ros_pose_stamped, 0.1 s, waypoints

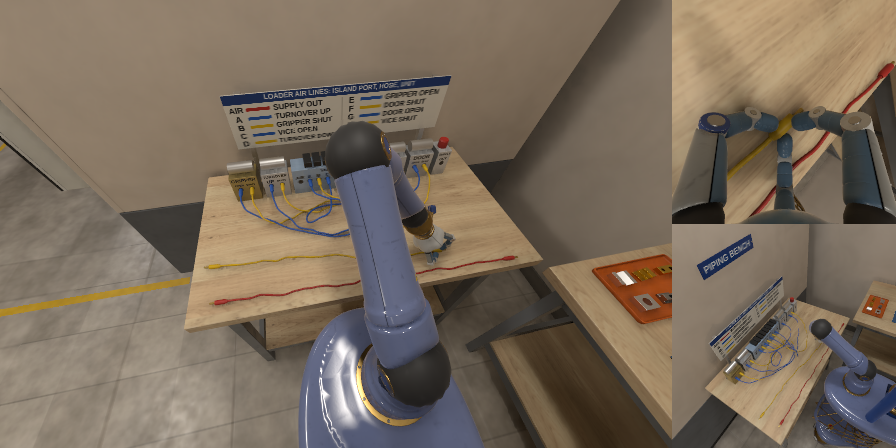R 376 -278 6, -3 -54 -84, -89 -37 26, 17, tips 0 -16 132, 16 9 133, -14 9 132. Base. Head -12 52. Camera 13 136 710, 60 -13 -79, -21 -98 0
pose: {position: {x: 0.3760, y: -0.2778, z: 0.0062}, orientation: {x: 0.816, y: -0.506, z: 0.136, w: 0.246}}
gripper: {position: 0.0173}
thumb: {thumb_x: 0.0000, thumb_y: -0.0157, thumb_z: 0.1320}
index: {index_x: 0.0156, index_y: 0.0089, index_z: 0.1326}
middle: {middle_x: -0.0135, middle_y: 0.0090, middle_z: 0.1325}
base: {forward: 0.0000, left: 0.0000, turn_left: 0.000}
head: {pan: -0.209, tilt: 0.907}

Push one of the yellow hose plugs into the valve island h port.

pose: {position: {x: 0.3747, y: -0.2786, z: 0.0029}, orientation: {x: 0.818, y: -0.502, z: 0.132, w: 0.249}}
gripper: {position: 0.0009}
thumb: {thumb_x: 0.0000, thumb_y: -0.0130, thumb_z: 0.1304}
index: {index_x: 0.0105, index_y: 0.0062, index_z: 0.1297}
middle: {middle_x: -0.0100, middle_y: 0.0056, middle_z: 0.1307}
base: {forward: 0.0001, left: 0.0000, turn_left: 0.000}
